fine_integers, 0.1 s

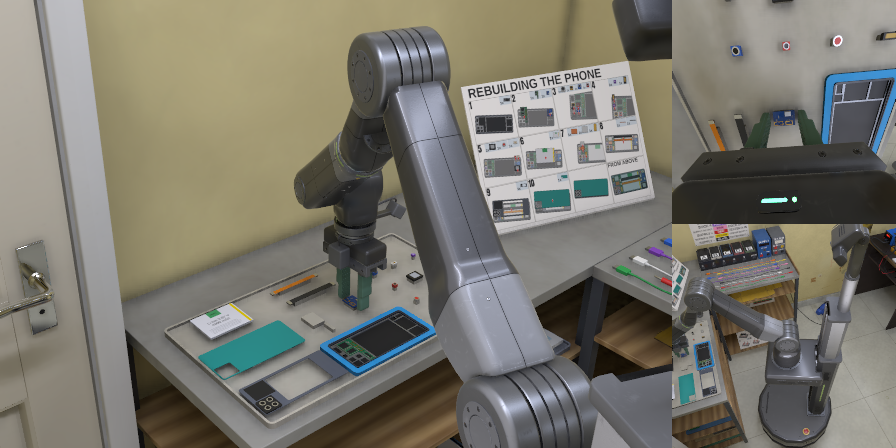R 640 -11 24, 0 0 -100, -93 -37 0, 39. Base. Camera -556 429 866, 83 -28 -48, -32 -95 1
64006,-1148,2356,25997,-17588,-5,3895,0,0,0

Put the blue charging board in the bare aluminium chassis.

64004,-1146,2371,26024,-17605,66,2895,-8,-1,-1
